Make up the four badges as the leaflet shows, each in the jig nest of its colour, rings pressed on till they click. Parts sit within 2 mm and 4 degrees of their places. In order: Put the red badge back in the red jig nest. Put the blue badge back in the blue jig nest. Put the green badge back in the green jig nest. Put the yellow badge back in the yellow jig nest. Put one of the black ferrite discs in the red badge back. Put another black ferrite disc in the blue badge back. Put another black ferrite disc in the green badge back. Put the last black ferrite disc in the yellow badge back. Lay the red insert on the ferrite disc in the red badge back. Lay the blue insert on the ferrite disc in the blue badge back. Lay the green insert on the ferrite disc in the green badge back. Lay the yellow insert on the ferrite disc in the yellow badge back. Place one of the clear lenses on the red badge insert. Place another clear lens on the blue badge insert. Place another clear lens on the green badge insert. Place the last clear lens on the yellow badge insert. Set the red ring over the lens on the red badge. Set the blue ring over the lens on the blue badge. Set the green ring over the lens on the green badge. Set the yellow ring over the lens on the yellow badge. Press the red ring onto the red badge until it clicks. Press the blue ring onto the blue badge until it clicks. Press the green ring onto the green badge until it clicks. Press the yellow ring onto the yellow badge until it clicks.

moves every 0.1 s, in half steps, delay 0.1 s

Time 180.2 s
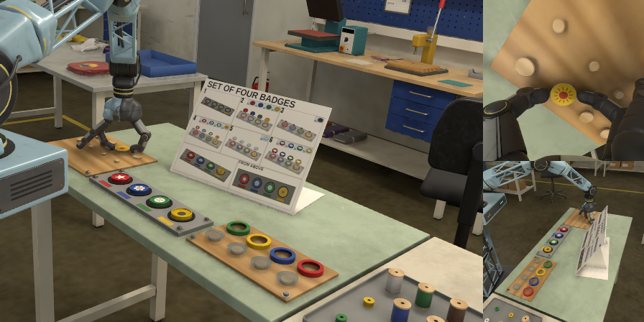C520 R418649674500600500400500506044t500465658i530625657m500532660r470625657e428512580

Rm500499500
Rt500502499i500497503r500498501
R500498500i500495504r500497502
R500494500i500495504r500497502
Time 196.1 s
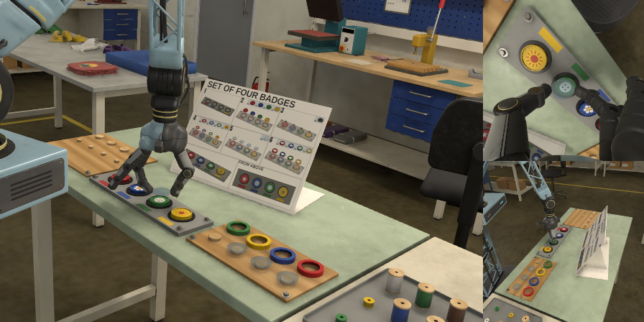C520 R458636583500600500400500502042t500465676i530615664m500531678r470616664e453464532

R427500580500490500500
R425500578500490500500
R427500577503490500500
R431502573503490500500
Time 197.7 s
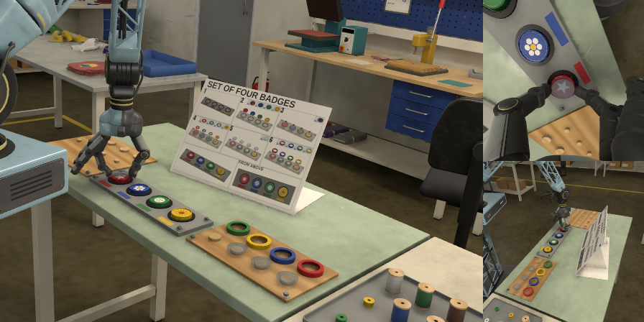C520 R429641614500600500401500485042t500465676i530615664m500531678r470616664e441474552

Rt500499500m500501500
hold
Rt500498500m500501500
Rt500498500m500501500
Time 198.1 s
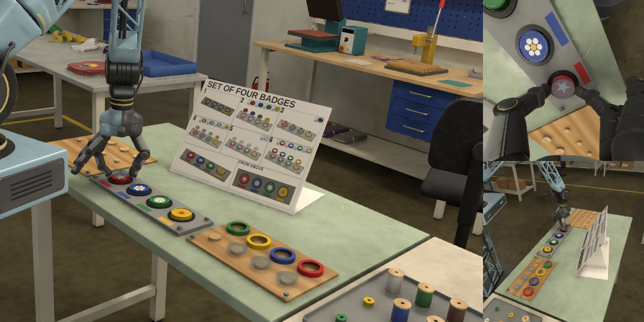C520 R429641614500600500401500485044t500465676i530615664m500532678r470616664e441474552

Rt500498500i500501499m500503500r500501499
Ri500505496r500504497
Ri500507494r500506495
Ri500507495m500501500r500506495
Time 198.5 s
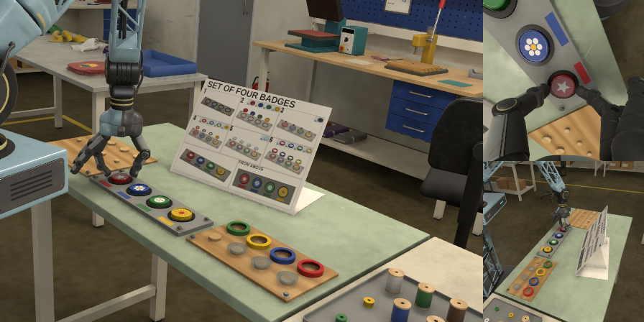C520 R429641614500600500401500485049t500463676i530619661m500535678r470620661e441474552

Ri500505496m500501500
Rr500503498
hold
hold
R501490499
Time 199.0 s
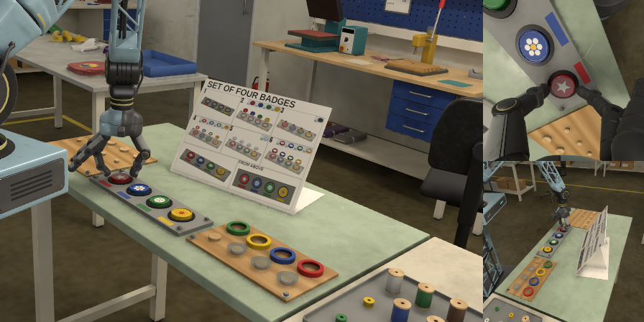C520 R429641614500600500401500485049t500463676i530624657m500535678r470625657e441474552

R502480496t500498500m500502500
R512480486
R525488474499502499500
R542494455500504500500
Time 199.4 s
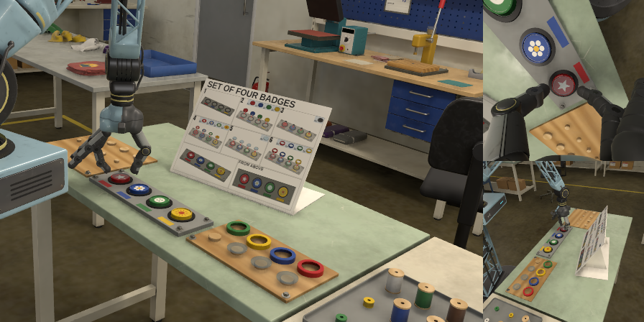C520 R431638612500600500401500486052t500461676i530624657m500537678r470625657e442471548

R557494438500504500500
R567496429
R572500425500504500500
R572500424499504501500
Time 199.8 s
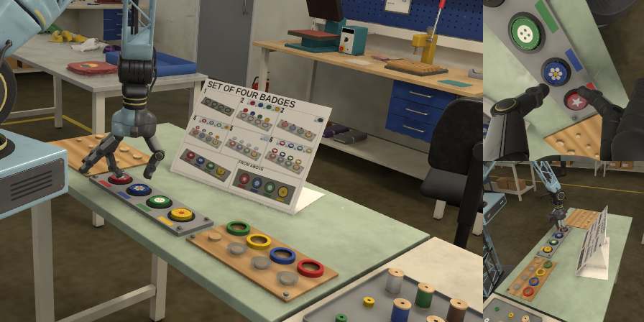C520 R444637598500600500401500488053t500461676i530624657m500537678r470625657e449466539

R573500423499504501500
R573500423500506500500
R572500425500506500500
R572500424499506499500
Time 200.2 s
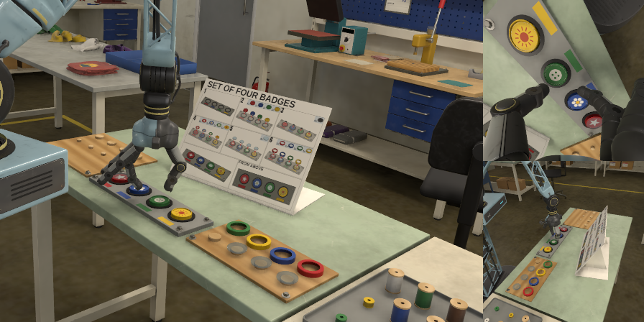C520 R460637581500600500400500492053t500461676i530624657m500537678r470625657e458464527

R573500423499506499500
R572500422500504500500
R573500423500504500500
R573500423500506500500
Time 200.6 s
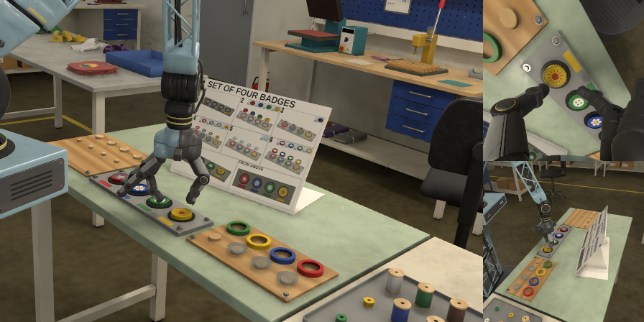C520 R476637564500600501400500495053t500461676i530624657m500537678r470625657e466462514

R572500425500506500500
R572500424499506499500
R573500423499506499500
R573500426500504500500
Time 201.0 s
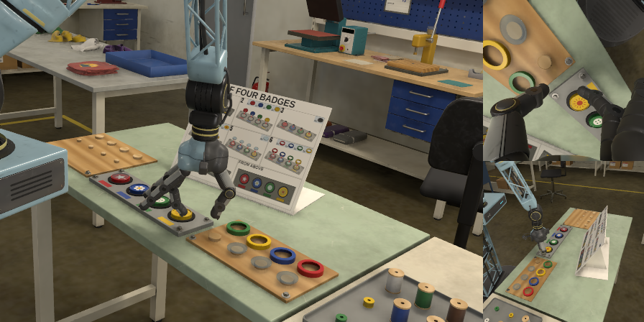C520 R490637550500600500400500499053t500461676i530624657m500537678r470625657e472462503

R570500426500504500500
R563504433500506500500
R551506446
R537508463499504499500
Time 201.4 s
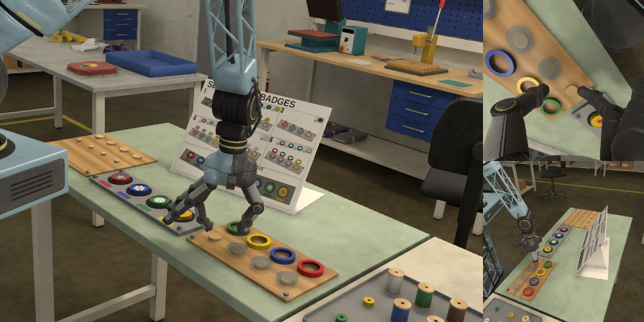C520 R505637534500600501400500503053t500461676i530624657m500537678r470625657e479464489

R523508475499504499500
R513506488499504499500
R507504493
R503504497
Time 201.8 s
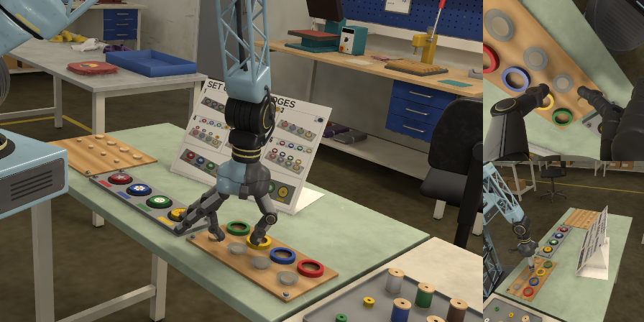C520 R511639528500600500400500506053t500461676i530624657m500537678r470625657e482466484

hold
hold
R500500500
hold
hold
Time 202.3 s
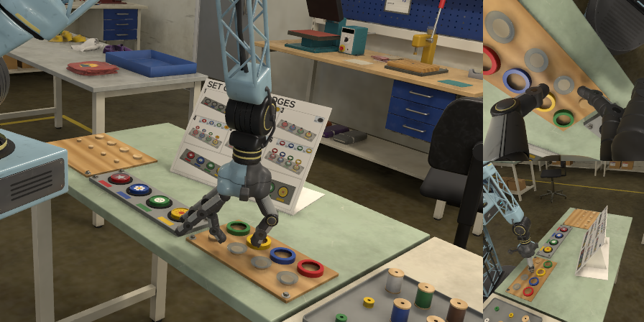C520 R511639527500600500400500506053t500461676i530624657m500537678r470625657e482466485

R500502500
R499506499
R499508499
R497508500
R499508501
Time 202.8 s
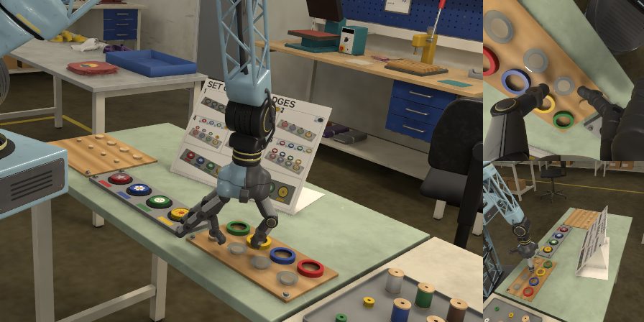C520 R511641527500600500400500506053t500461676i530624657m500537678r470625657e482467486

R499510501
R500510500
R500508500
R500508500
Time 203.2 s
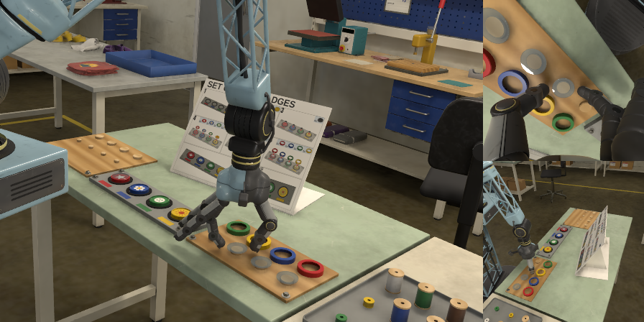C520 R511643527500600500400500506053t500461676i530624657m500537678r470625657e483468487

R500506500
R500506500
R500504500
R500500500
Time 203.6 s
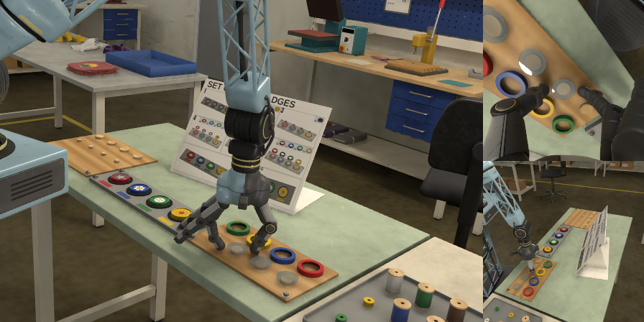C520 R511644527500600500400500506053t500461676i530624657m500537678r470625657e484469488

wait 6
Rt500504500m500496500
hold
Rt500505500m500496500
Rt500505500m500496500
Rm500496500
